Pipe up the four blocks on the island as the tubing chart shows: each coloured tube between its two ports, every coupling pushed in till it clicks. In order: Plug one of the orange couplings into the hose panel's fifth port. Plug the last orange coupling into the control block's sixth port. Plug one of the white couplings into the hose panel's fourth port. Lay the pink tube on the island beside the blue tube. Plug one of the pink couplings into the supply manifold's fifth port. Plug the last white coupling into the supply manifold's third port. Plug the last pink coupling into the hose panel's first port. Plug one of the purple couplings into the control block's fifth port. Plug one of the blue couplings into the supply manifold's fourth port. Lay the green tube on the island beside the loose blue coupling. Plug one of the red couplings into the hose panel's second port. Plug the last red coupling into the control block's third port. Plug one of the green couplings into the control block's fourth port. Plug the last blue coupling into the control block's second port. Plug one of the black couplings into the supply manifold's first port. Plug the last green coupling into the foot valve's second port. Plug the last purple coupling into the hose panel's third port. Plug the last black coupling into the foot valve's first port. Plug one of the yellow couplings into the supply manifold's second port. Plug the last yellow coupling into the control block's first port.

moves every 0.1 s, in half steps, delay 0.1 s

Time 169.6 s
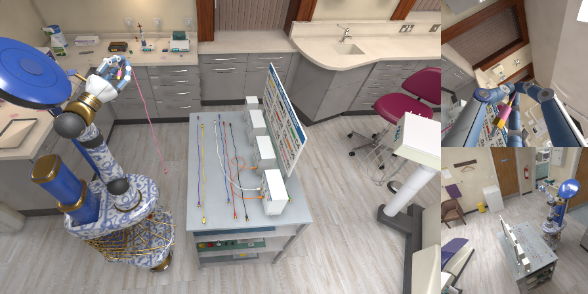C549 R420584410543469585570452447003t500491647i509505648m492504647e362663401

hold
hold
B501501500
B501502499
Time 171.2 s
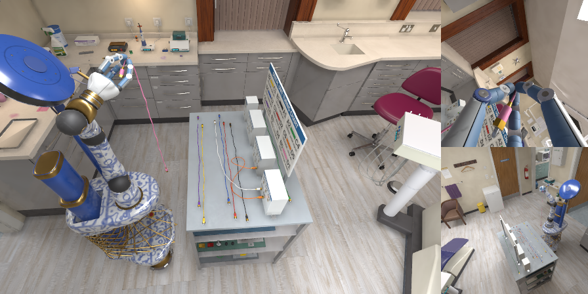C549 R421584413545469584569452445003t500491647i509505648m492504647e363663406

B502505497
B502505497
B502505497
B502505497
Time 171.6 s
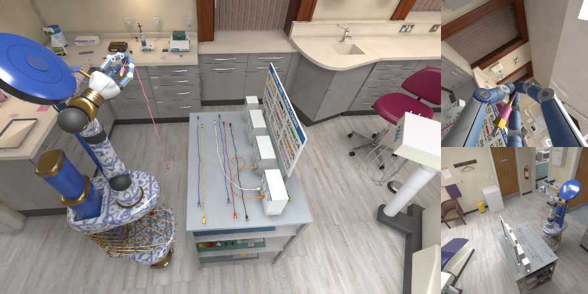C549 R422584414546469584569452445003t500491647i509505648m492504647e364663408

B502505497
B502505497
B502505497
B502505497
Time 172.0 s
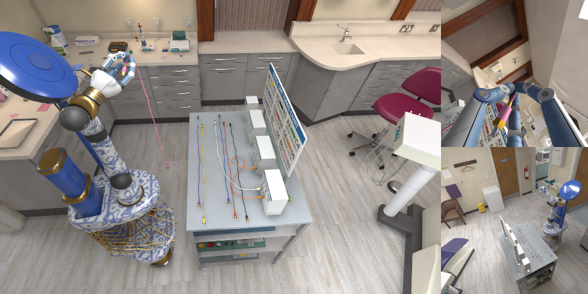C549 R422584416546469583568452444003t500491647i509505648m492504647e364663410

B502505497
B502505497
B502505497
B502505497
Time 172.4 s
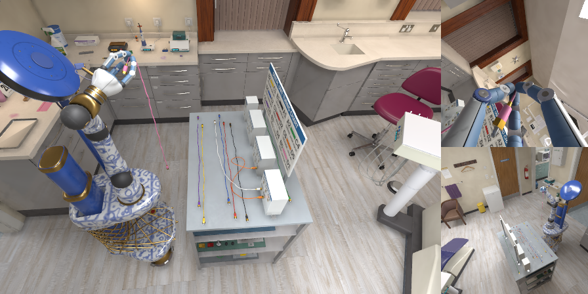C549 R423584418547469583568452444003t500491647i509505648m492504647e365663412

B502505497
B502504498
B502504498
B502504497
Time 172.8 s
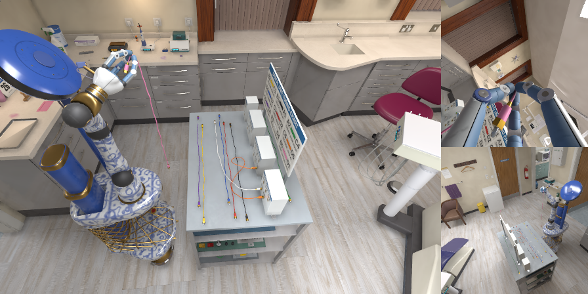C549 R423584419548469582567453443003t500491647i509505648m492504647e365663414

B502504497
B501504498
B501504498
B501503498
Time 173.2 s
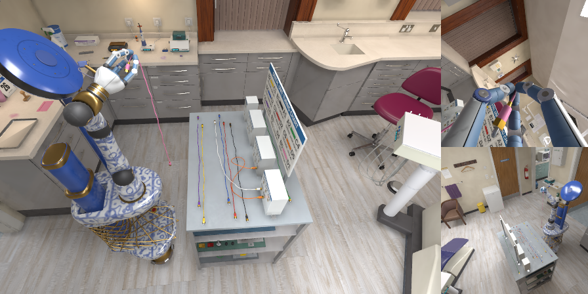C549 R423584421548469582567452443003t500491647i509505648m492504647e366663416

B501502499
B501502499
B501503499
B501502499
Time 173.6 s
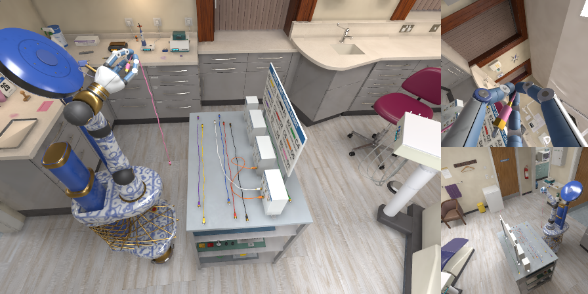C549 R424584421549469582567452442003t500491647i509505648m492504647e366663417

B501502499
hold
hold
B500500499
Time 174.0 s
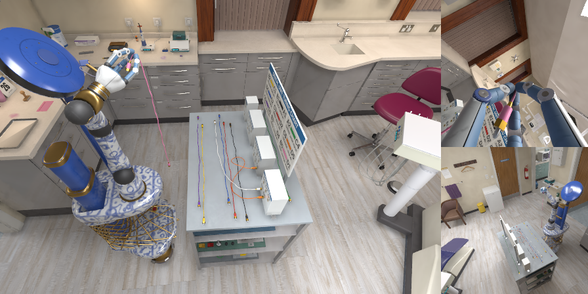C549 R424584422549469582566452442003t500491647i509505648m492504647e366663418

hold
B501502499
B502504498
B502505497
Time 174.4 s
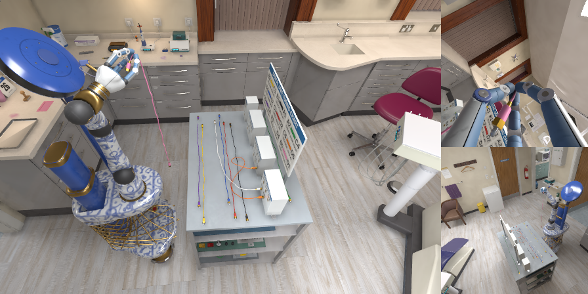C549 R424584422549469581566452442003t500491647i509505648m492504647e366663418

B502507496
B503508495
B504509495
B504509495
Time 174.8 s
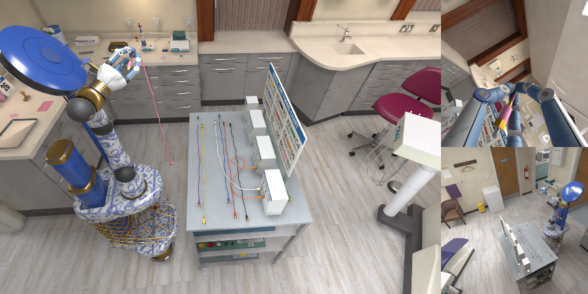C549 R425584425550469581566452441003t500491647i509505648m492504647e367663421

B503509495
B503507496
B503505497
B502504497
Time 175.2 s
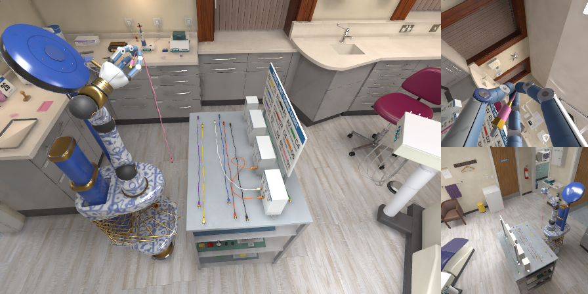C549 R426584427551469580565452440003t500491647i509505648m492504647e368663424

hold
hold
hold
B500501500
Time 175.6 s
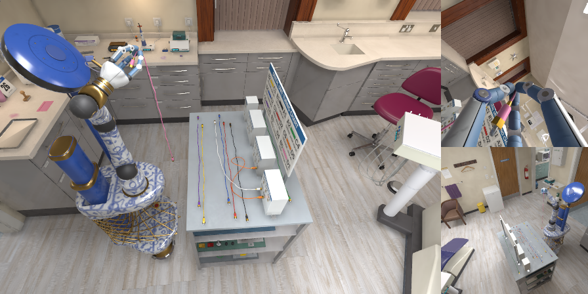C549 R426584427552469580565453440003t500491647i509505648m492504647e368663425

hold
B501501499
B501502499
B501502499
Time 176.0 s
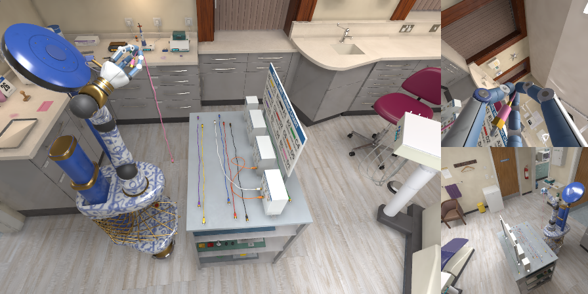C549 R426584428552469580564453440003t500491647i509505648m492504647e368663426

B501502498
B501503498
B501504498
B501504498
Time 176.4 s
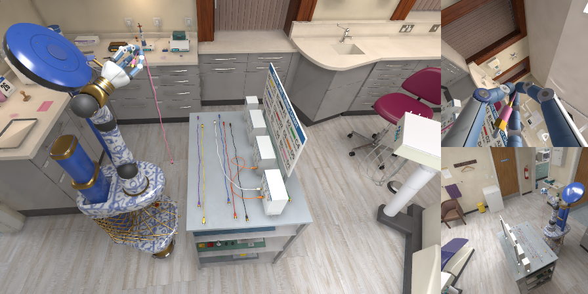C549 R427584429552469580564453440003t500491647i509505648m492504647e369663427

B502503498
B502503498
B502504498
B501505497
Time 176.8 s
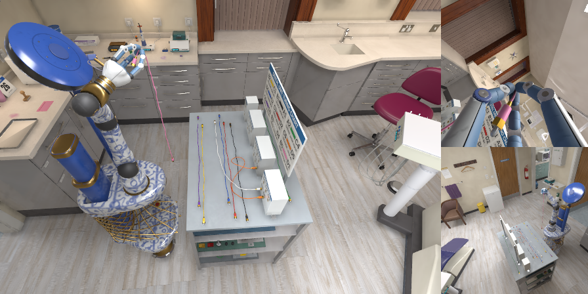C549 R428584430553469579564453439003t500491647i509505648m492504647e369663428

B502505497
B502505497
B502505497
B502505497
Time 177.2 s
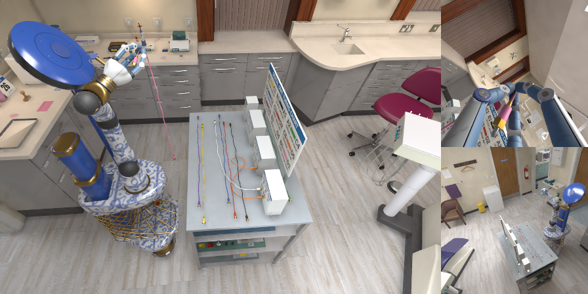C549 R428584432553469579563453439003t500491647i509505648m492504647e370663430

B502505497
B502505497
B502505497
B502505497
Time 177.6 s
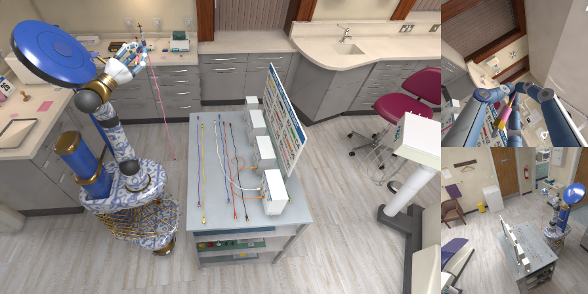C549 R429584433554469578563452438003t500491647i509505648m492504647e370663432

B502505497
B502505497
B502505497
B502505497
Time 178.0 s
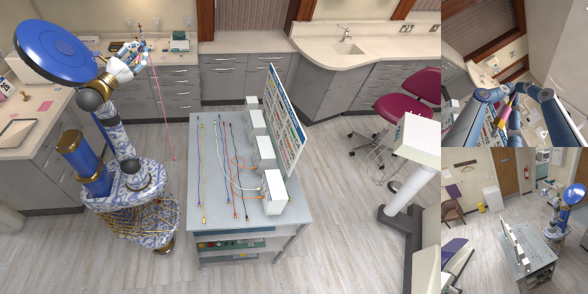C549 R429584435555469578562452438003t500491647i509505648m492504647e371663435

B502505497
B502505497
B502505497
B502504498
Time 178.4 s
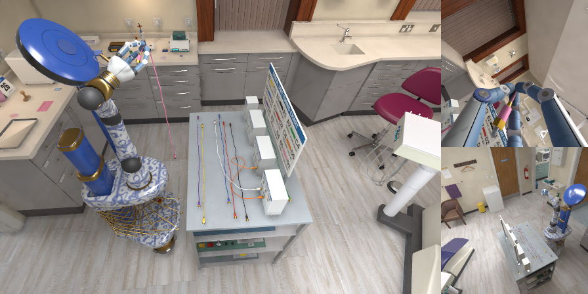C549 R430584436555469577562452437003t500491647i509505648m492504647e372663437

B502504498
B502504497
B501504497
B501504498
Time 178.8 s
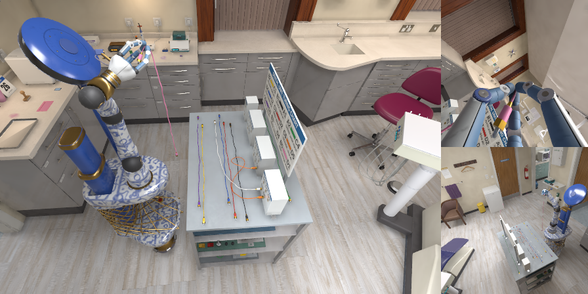C549 R431584438556469577561452437003t500491647i509505648m492504647e372663438

B501503498
B502503498
B502503499
B501503499
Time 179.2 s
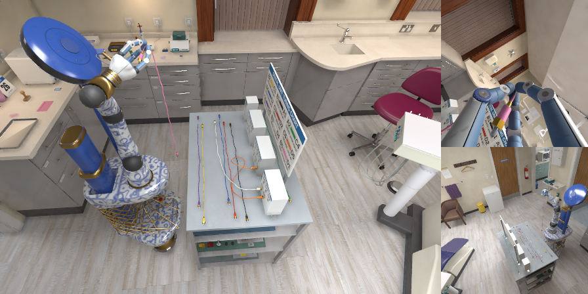C549 R431584438556469577561453436003t500491647i509505648m492504647e373663440

B500502499
B501502499
B501502499
hold
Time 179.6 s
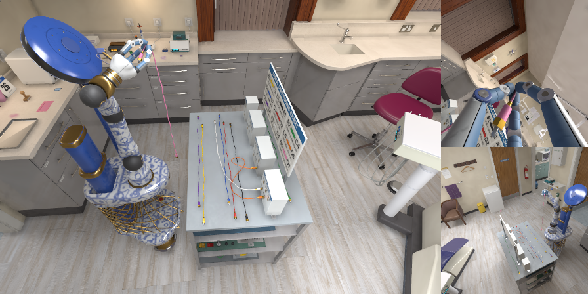C549 R431584439557469577561452436003t500491647i509505648m492504647e373663441

B500501499
hold
hold
B502505497
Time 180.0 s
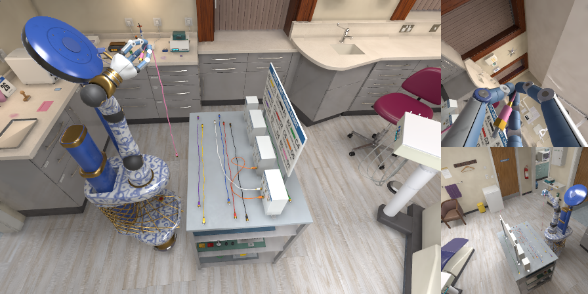C549 R432584440557469576560452436003t500491647i509505648m492504647e373663441

B504510494
B504510494
hold
hold
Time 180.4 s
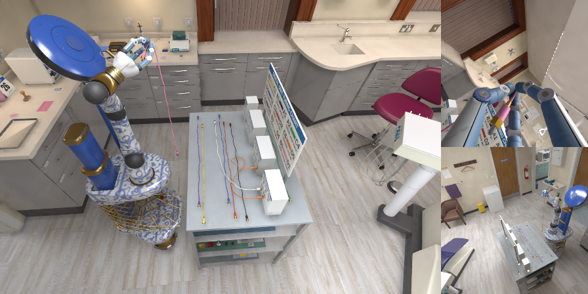C549 R433584442558469576560452435003t500491647i509505648m492504647e374663445

hold
hold
hold
hold
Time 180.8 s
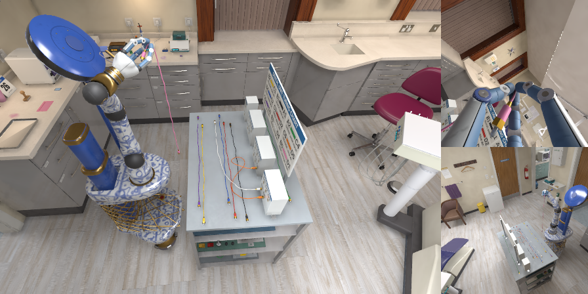C549 R433584442558469576560452435003t500491647i509505648m492504647e374663444

hold
hold
hold
hold
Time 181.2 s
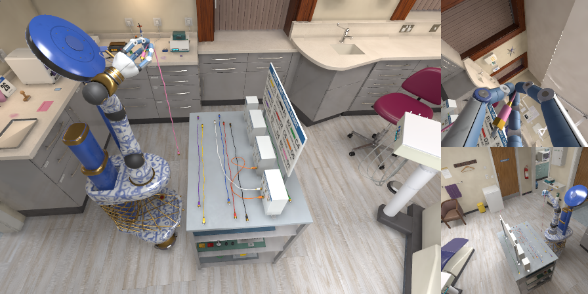C549 R433584442558469576560452435003t500491647i509505648m492504647e374663444

hold
hold
hold
hold
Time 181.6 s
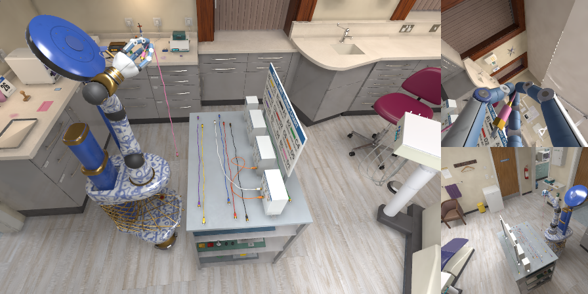C549 R433584442558469576560452435003t500491647i509505648m492504647e374663444

hold
hold
hold
hold
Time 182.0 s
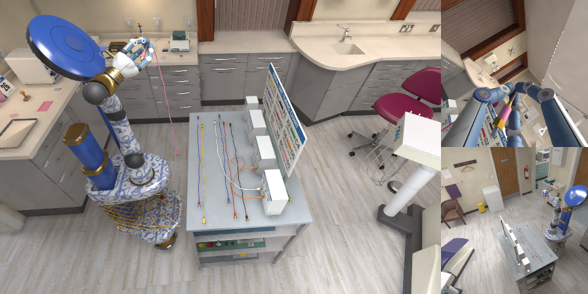C549 R433584442558469576560452435003t500491647i509505648m492504647e374663444

hold
hold
hold
hold
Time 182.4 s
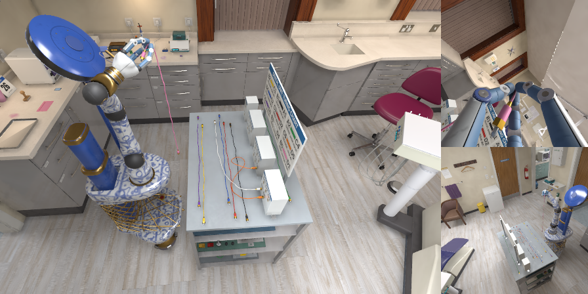C549 R433584442558469576560452435003t500491647i509505648m492504647e374663444

hold
hold
hold
hold
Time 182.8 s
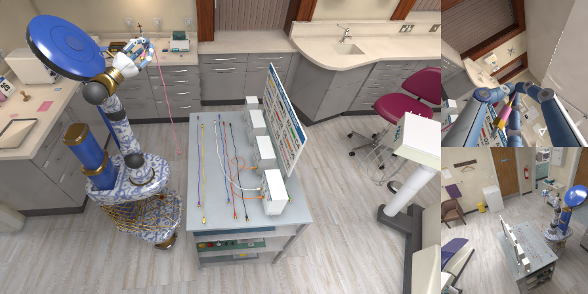C549 R433584442558469576560452435003t500491647i509505648m492504647e374663444

hold
hold
hold
hold
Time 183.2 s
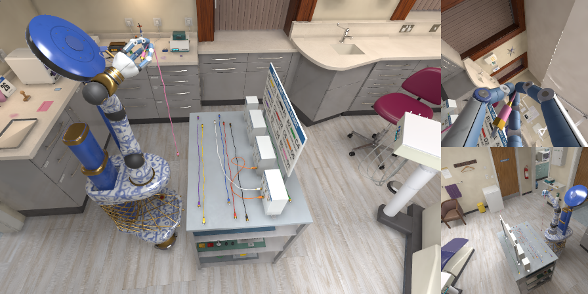C549 R433584442558469576560452435003t500491647i509505648m492504647e374663444

hold
hold
hold
hold
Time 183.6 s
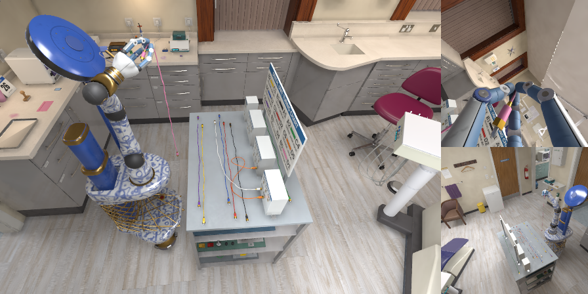C549 R433584442558469576560452435003t500491647i509505648m492504647e374663444

hold
hold
hold
hold
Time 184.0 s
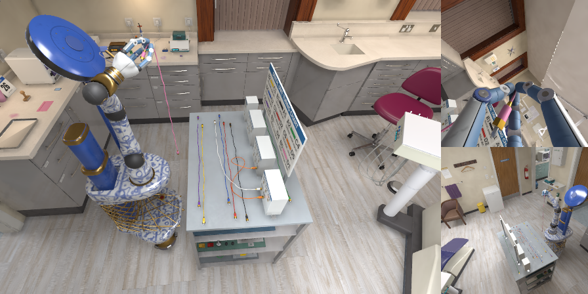C549 R433584442558469576560452435003t500491647i509505648m492504647e374663444

hold
hold
hold
hold
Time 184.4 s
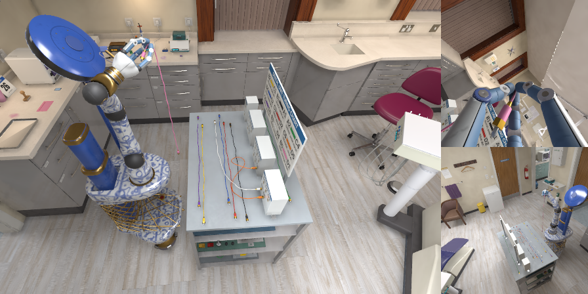C549 R433584442558469576560452435003t500491647i509505648m492504647e374663444

hold
hold
hold
hold
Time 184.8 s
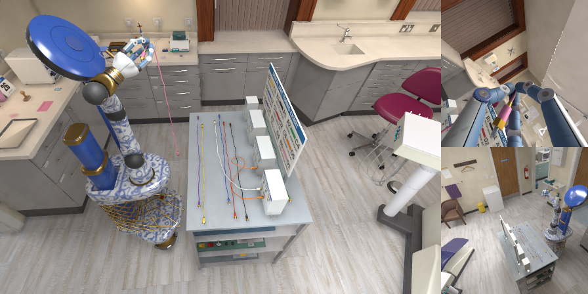C549 R433584442558469576560452435003t500491647i509505648m492504647e374663444

hold
hold
hold
R512502525
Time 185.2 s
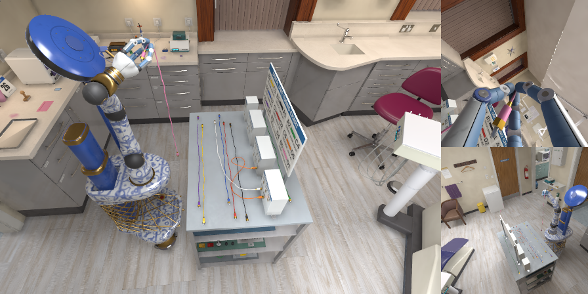C549 R433584442558469576560452435003t500491647i509505648m492504647e374663444

R526504552
R534504573500498500500
R538504577
R539504579500498500500
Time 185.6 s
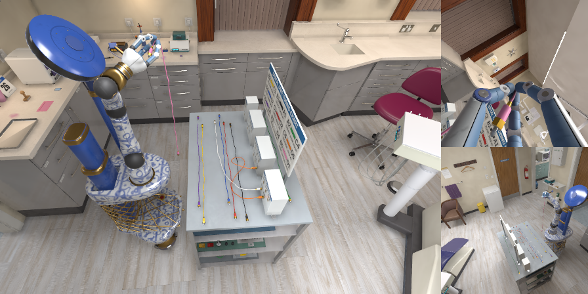C549 R438585453557469576560452436003t500491647i509505648m492504647e373664450

R539506583e499510543
R540506581e501510542
R541506583500500500500e500510536
R538506582500498500500e500508531
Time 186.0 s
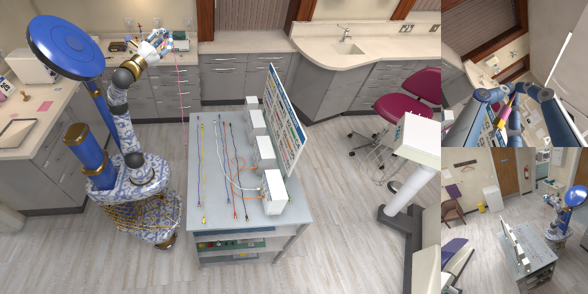C549 R446586471556469577561452437003t500491647i509505648m492504647e372666459

R540506581e503508528
R540504581e506508526
R540504581500498500500e509508522
R540506581e511506522
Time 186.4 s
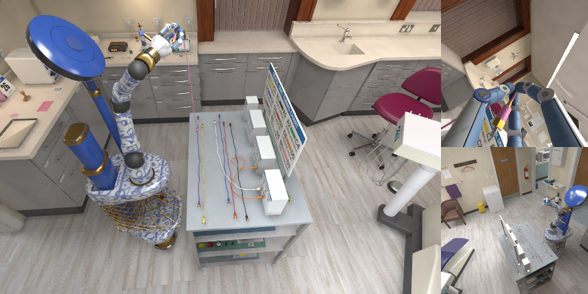C549 R455588489555470578562452438003t500491647i509505648m492504647e373668464

R540506581e512508521
R538506582502500499500e518508518
R537504580e523508515
R538508577501498502500e529508517
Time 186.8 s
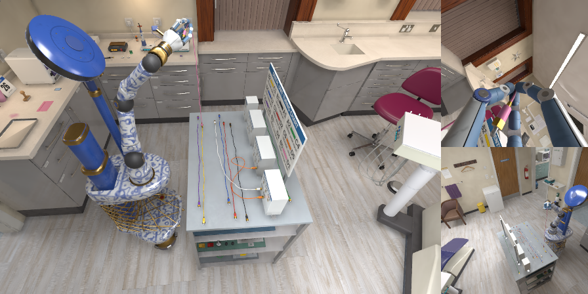C549 R463589506554469579563452438003t500491647i509505647m492504647e376669468

R537514571
R535532548498498501500
R529550519495496503500
R519556493495496503500
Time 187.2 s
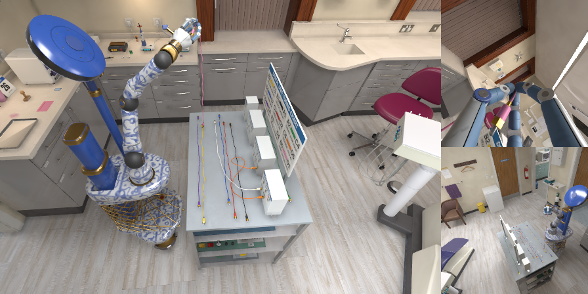C549 R471595519552471580564452440003t500491647i509505647m492504647e381671472

R511556477496496504500e482502509
R506556468494498505500e485502505
R510558462491498504500e488500499
R512558452491496504500e494496492
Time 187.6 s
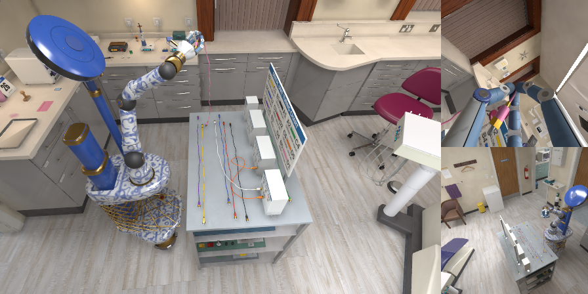C549 R473607514551475582567452444003t500491647i509505647m492504647e377671473

R510558444492496506500
R510558435490496507500
R511556428487496506500
R513556418487496506500e516488465
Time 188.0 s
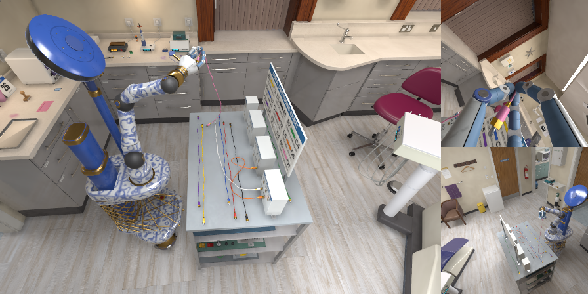C549 R475620502550482585570451448003t500491647i509505647m492504647e376670471

R512556412487496506500e519486462
R511556410488496508500e521484452
R512554407487496509500e521484443
R512554407486496507500e520484437
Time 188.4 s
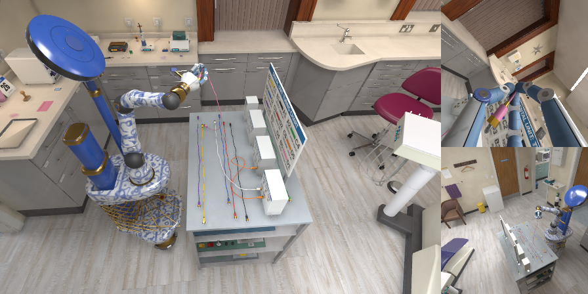C549 R478633483548491587574450454002t500491647i509505647m492504647e379667462

R512554407487496506500e516486428
R512556407487496506500e513488418
R512556407487496509500
R510558408487498509500
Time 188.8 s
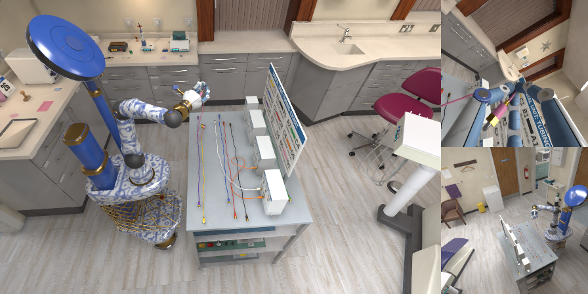C549 R481645463545500589577449461002t500491647i509505647m492504647e383664447

R509562411487498506500
R511568419487498506500
R512572420487498506500
R511574423487498506500
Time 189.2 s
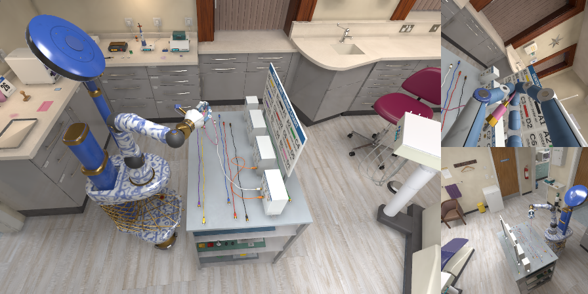C549 R483659445543510590580450467002t500491647i509505647m492504647e384664426

R510578426487498506500
R509584433487498506500
R509586437487498506500
R508590440487498506500
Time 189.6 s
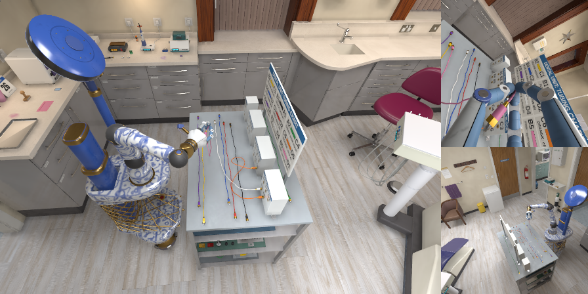C549 R485679428540519589583450474003t500491647i509505647m492504647e387669407

R510592444487500506500e512526447
R509592446487500506500
R507592447487498506500
R507592447487498506500
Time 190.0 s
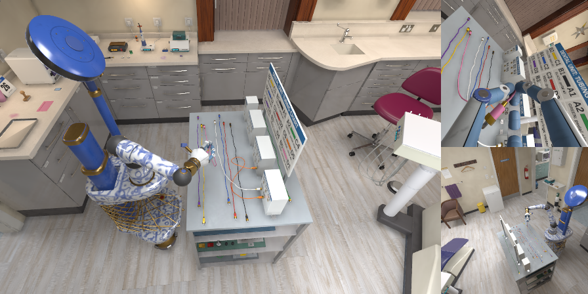C549 R487696417539527588584451478002t500491647i509505647m492504647e389674399

R509592446489500505500
R509592446489500505500
R508594449487498506500
R507592452487498506500
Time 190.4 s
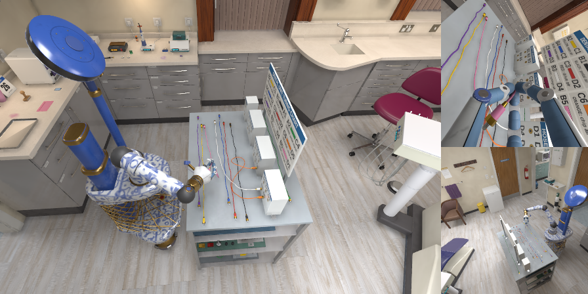C549 R489716406537535586586453482002t500491647i509505647m492504647e394681389

R507588454489500505500
R505584460491500504500
R505580469493500504500
R504574476493500504500
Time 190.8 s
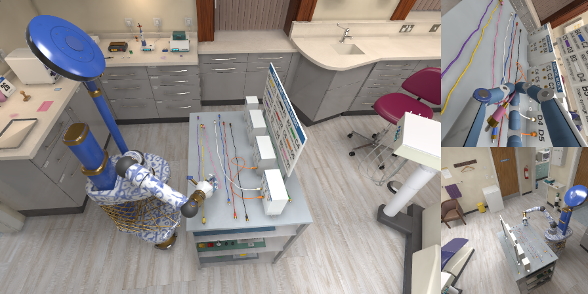C549 R491738396534542584588455487002t500491647i509505647m492504647e400691380

R502568481
R501564484494500501500
R501562488495500503500
R500558491495500503500
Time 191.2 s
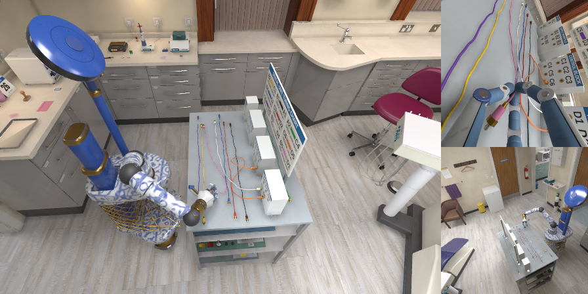C549 R491750392534545583589455488002t500491647i509505647m492504647e402695377

R501550488
R501530493
hold
hold
